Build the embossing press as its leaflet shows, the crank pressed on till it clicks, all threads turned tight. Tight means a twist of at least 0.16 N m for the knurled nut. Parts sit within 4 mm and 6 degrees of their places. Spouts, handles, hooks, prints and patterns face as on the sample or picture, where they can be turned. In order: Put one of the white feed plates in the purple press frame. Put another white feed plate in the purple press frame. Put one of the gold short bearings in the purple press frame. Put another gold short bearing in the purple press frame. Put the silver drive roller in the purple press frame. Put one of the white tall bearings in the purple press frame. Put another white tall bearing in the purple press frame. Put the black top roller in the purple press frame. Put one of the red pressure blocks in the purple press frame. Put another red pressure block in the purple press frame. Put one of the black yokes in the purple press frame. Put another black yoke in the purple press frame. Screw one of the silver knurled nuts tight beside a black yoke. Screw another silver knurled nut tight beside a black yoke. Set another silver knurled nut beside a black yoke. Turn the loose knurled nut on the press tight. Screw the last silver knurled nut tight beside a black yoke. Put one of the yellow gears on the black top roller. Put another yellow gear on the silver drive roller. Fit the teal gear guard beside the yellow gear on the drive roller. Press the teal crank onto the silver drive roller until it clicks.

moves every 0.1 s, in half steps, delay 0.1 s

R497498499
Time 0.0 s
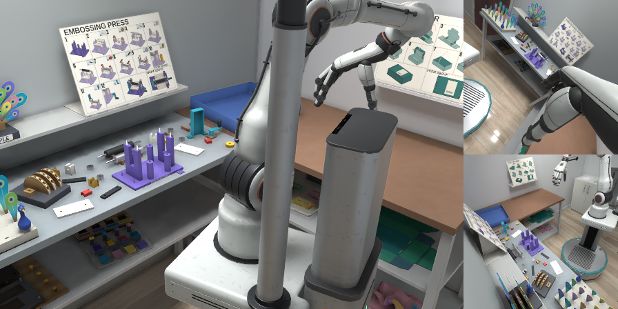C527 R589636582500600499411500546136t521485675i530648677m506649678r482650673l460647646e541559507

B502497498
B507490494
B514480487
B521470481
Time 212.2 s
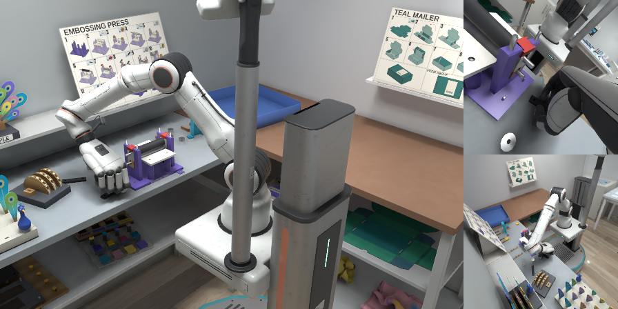C527 R409729606499600500585500447004t524547655i526583657m509562605r486557594l469555585e464615587

Ri500496499m500500495r500500496
R503498501t500504499m500500496r500501497l500501497
R503496501r500501497
Rt500505498i501495498m500500498r499501497l500500498
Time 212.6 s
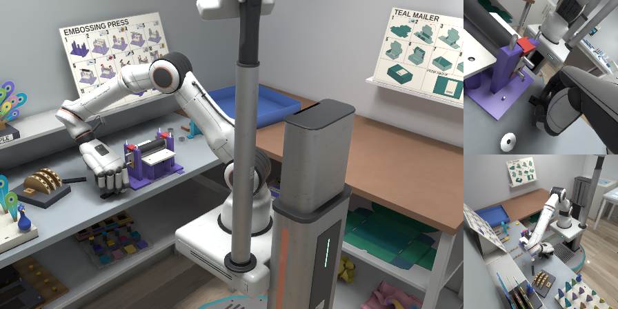C527 R409729606499600500585500447004t525547655i526582657m509562599r486557589l470557580e464615587

R502496499t500506498i501494497m500500497r499501497l500500498
R502496499t501506498i501493497m500501497r500501497l500501497
Rt501507497m500501497r500501497
R503496501t501508497i501492497m500501497r500501497l501501497
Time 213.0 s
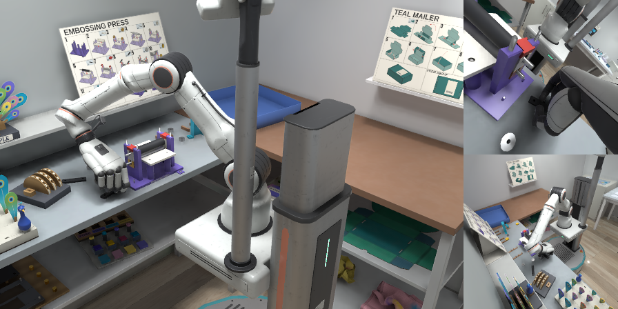C527 R409728606499600500585500447004t524547655i526582657m509562595r486559585l469558577e464615587

R503494501
Rt501509496i502492496m500500497r500501497l500501498
R502496499
R502496499
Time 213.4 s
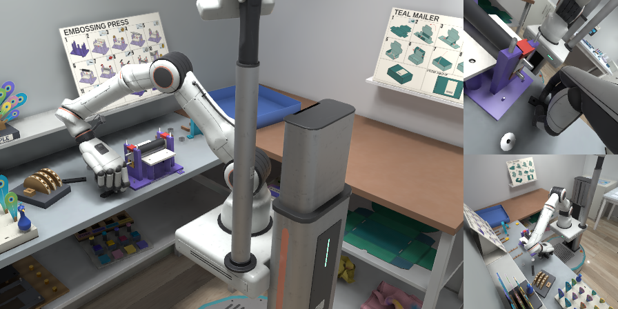C527 R409728606499600500585500447004t524547655i526581657m509563592r486560581l469559574e464615586

Rm500501498r499501499l500500499
R504496500
R504496500
hold
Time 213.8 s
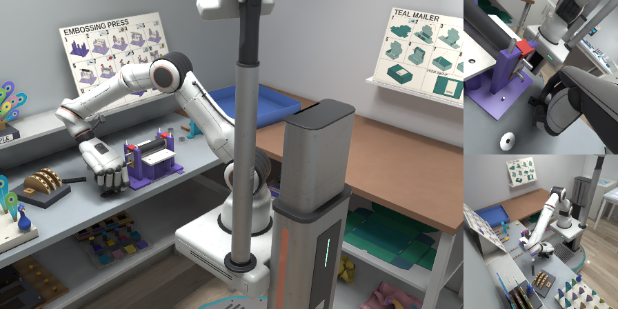C527 R409727606499600500585500447004t524547655i526581657m509564589r485560580l468559573e465615586

hold
R500494500
R500486500502498499500
R502468499502494499500
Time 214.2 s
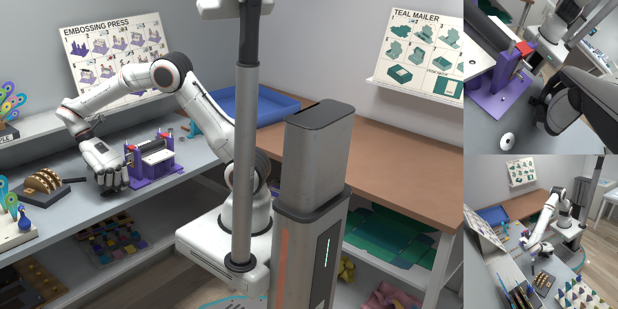C527 R409726606499600500585501447004t524547655i526581657m509564589r485561580l468559573e465615586

R504450500500488500500
R503428501500476500500
R502410499499466498500
R502400499501462497500
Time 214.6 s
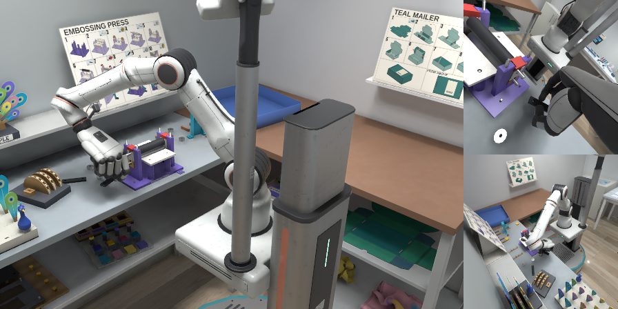C527 R409714606499600500592501460004t524547655i526581657m509564589r485561580l468559573e468612584

R505402502502460499500
R513414514502458499500
R524432529501458497500
R541454552501456497500
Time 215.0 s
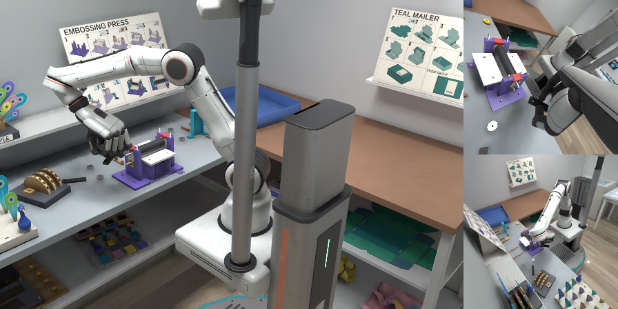C527 R411694608499600500599501489004t524547655i526581657m509564589r485561580l468559573e474606579

R554474572501456497500
R561486582502458499500
R564490583504458498500
R564490583504458498500
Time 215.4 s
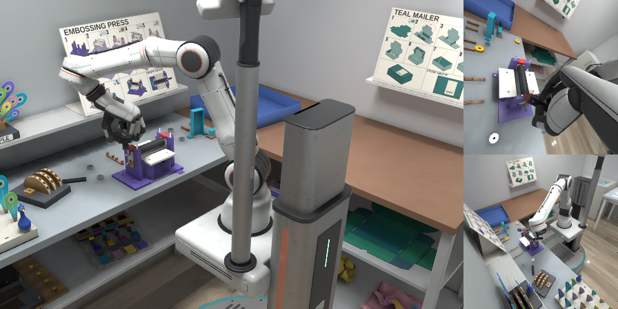C527 R422689623499600499598501521004t524547655i526581657m509564589r485561580l468559573e484601578

R566490587504458498500
R566490587502458499500
R564490583504458498500
R562492579504458498500
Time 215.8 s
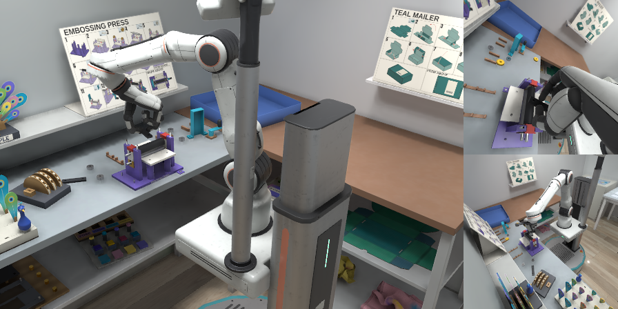C527 R435688641499600499586501551004t524547655i526581657m509564589r485561580l468559573e497596576

R559494577504460498500
R547500560504470500500
R532508542504480500500
R517512523504490498500
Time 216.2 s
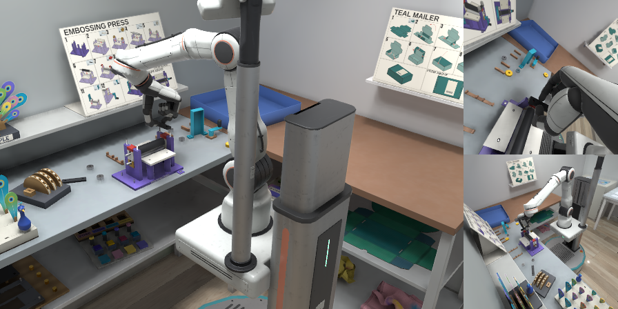C527 R446687655500600499570501571004t524547655i526581657m509564589r485561580l468559573e508593573

R506510508502496499500
R502506499
R502502499
hold
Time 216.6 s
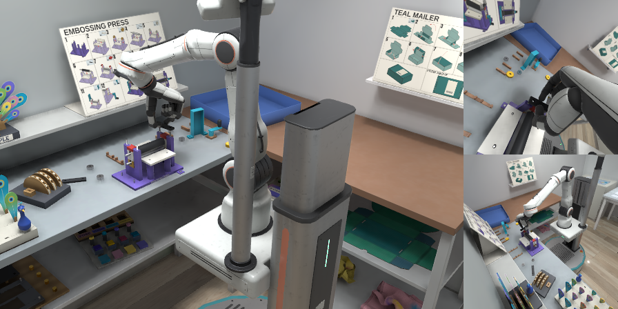C527 R447689657500600500568500574004t524547655i526581657m509564589r485561580l468559573e509593573

hold
R502498499501502502500
R503500503499508507500
R502504505499512513500
R502504505
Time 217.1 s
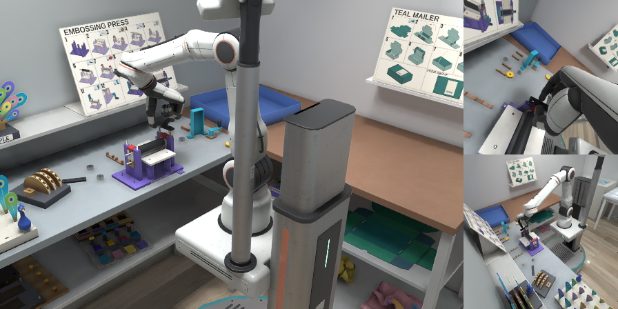C527 R447690657498600500570502572004t524547655i526581657m509564589r485561580l468559573e509593573

R503502501500502504500
R502504499
R502508499
R502510499
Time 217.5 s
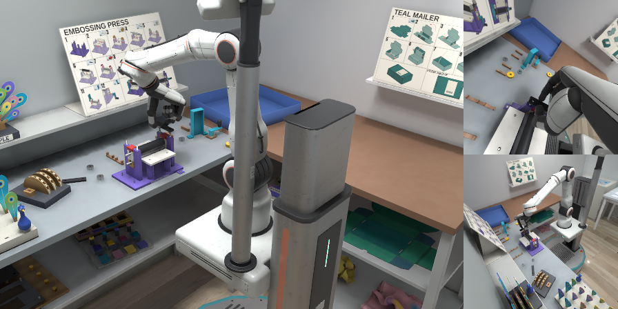C527 R447691658493600500572505570004t524547655i526581657m509564589r485561580l468559573e510593573

R502510499
R502498499t502508497r500501499
hold
hold
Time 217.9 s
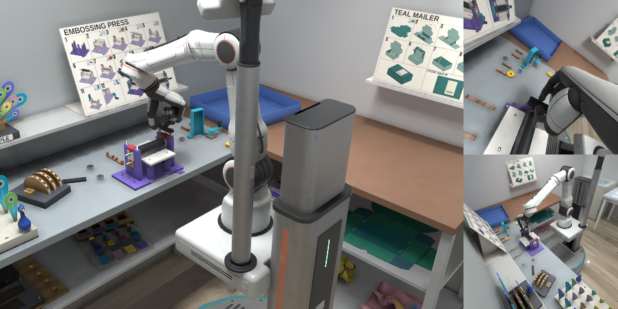C527 R447692658493600500572505570005t524547655i526581657m509564589r485561580l468559572e510593573

hold
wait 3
R502502499
R502506499498498501500
R502498499500500500500
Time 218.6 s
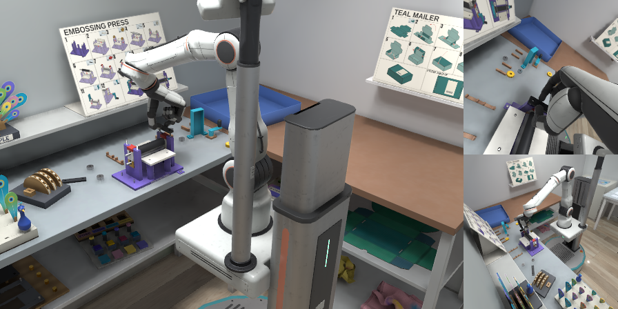C527 R447692658493600500571505570005t525547655i526581657m509564589r486561579l468559572e510593573

hold
hold
hold
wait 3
R503498501497496503500
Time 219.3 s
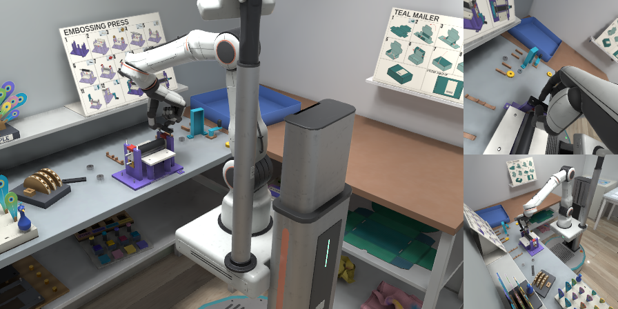C527 R447692658493600500572505570005t525547655i526581657m509564589r486561579l468559572e510593573

R504496500493492508500
R506496499493492510500
R504498498
R502504499
